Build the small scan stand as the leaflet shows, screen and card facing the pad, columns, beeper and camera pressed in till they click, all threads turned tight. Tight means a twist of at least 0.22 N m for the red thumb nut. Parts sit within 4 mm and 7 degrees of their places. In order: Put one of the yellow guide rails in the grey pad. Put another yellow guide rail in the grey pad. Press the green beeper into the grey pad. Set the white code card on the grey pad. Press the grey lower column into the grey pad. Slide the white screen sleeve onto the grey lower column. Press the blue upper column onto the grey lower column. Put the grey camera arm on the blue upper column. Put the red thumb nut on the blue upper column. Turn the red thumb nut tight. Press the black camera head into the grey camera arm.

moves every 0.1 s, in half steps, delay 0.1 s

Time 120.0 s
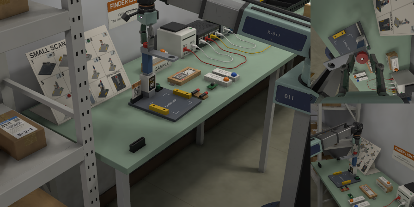C529 R494669681500600501446500584043e517617670

hold
hold
hold
R500500500500508500500
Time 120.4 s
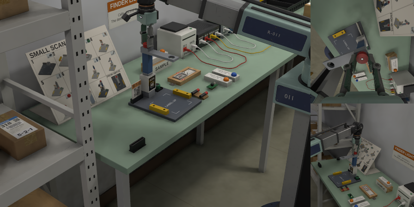C529 R494669681500600501445500583031e516617670

R500500500500544500496
R500500500500586500500
R500500500499620502500
R500500500499634502500
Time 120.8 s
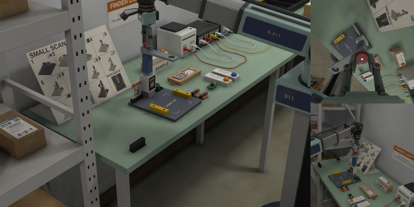C529 R494669681500600501470500596031e516617670

R500500500499638502500
R500500500499638502500
R500500500500638500500
R500500500500638500500
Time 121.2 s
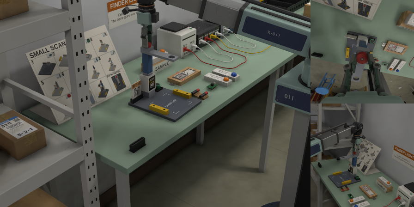C529 R494669680500600500546500589031e516617670

R500500500500640500500
R500500500500640503500
R500498500500640503500
R500498500502638501500
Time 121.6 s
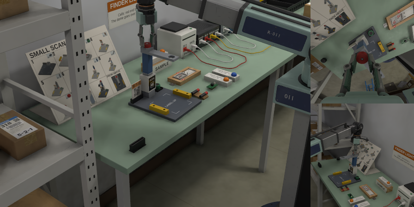C529 R494669680500600500596500529031e516617670

R502498501499638502500
R502498501499638502500
R502498501500640503500
R502498501502640501500
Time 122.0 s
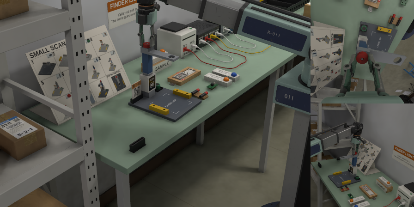C529 R494669680500600500592500462031e516617670

R502498501502640501500
R502498501500634500500
R501498498500598500500
hold
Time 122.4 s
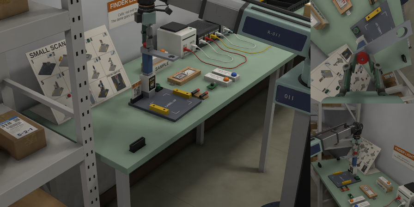C529 R494669681500600501539501408034e517617670

R500500500500522500500
R500500500500506500493
hold
hold
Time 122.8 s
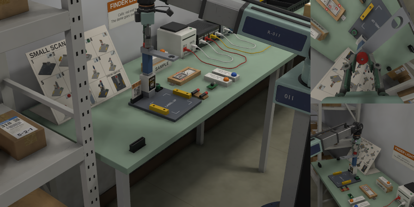C529 R494669681500600501516501401033e516617670

hold
hold
R500500500500500500510
hold
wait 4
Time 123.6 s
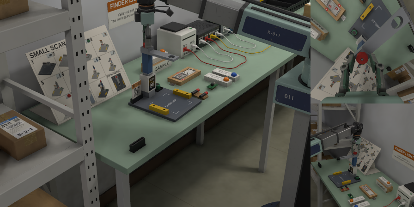C529 R494669680500600501516501401043e516617670

R500500500500478500500
R500500500500436500500
R500500500500396500500
R500500500500372500500
R500500500500388500500
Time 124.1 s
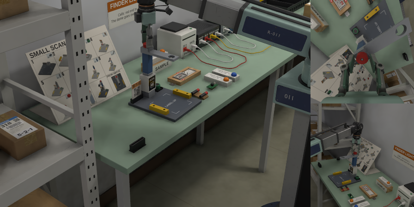C529 R494669680500600501535501406043e517617670

R500500500500428500500
hold
hold
R500500500500498500485
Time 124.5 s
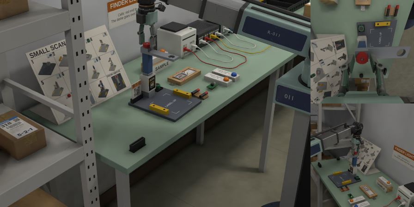C529 R494669680500600500581501441043e517617670

hold
hold
hold
hold
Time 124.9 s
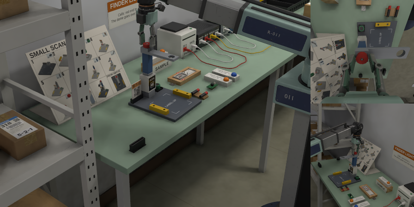C529 R494669680500600500581500442038e517617670

hold
R500500500500524500494
R500500500500566500500
R500500500500606500500
R500500500500628500500
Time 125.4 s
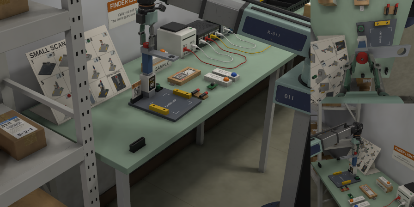C529 R494669681500600501578501437033e517617670

R500500500500612500500
R500500500500574500500
R500500500500536500500
R500500500500512500493
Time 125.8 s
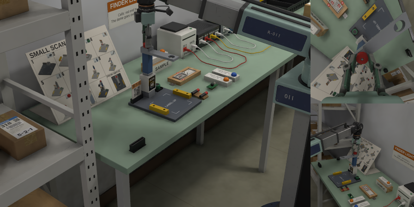C529 R494669681500600501521501402034e516617670

hold
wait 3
R500500500500502500510
hold
hold
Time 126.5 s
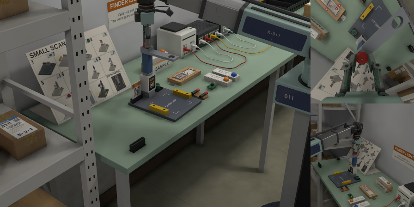C529 R494669681500600501516500401033e516617670

hold
hold
hold
R500488500
R500470500
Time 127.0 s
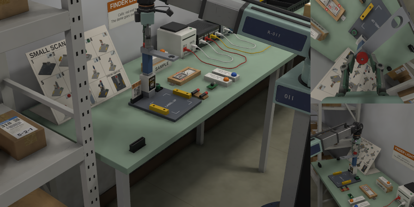C529 R494669681500600501516500401043e516617670

R495454491500494500500
R480452477500486500500
R463474456500474500503
R445508440500462500500
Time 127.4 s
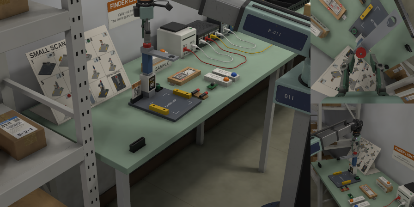C529 R493663679500600501518501402043e515612669

R436542428500452500500
R428562419500446500500
R426570415500444500500
R425570414500444500500
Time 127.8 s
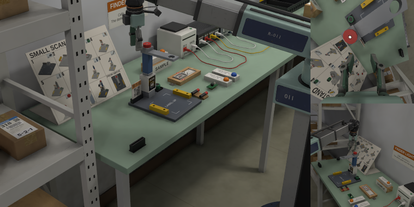C529 R482669667500600501545501411046e507615660

R425570414500444500500
R425570414499444502500
R425572414499444502504
R425570414499444502500
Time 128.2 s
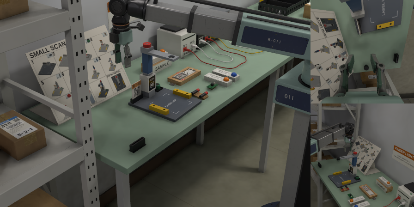C529 R469680652500600501571501430046e495625648

R425570414500444500505
R425570414500444500500
R425572414500444500500
R425570414500444500500
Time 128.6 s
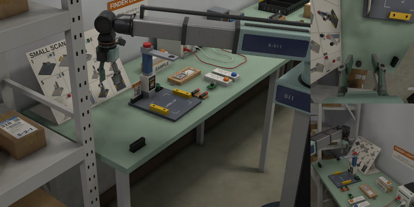C529 R457692638500600501590500457051e483635636

R425570414500444500500
R425568417500444500500
R433566423498448499503
R442558435498452499500
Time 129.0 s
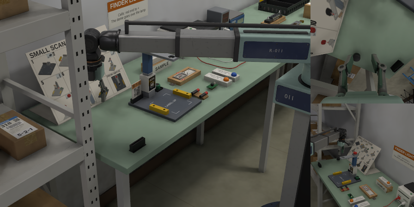C529 R446702626500600501599500484051e471646623

R456554449500462500500
R468550463
R480542477499490502500
hold
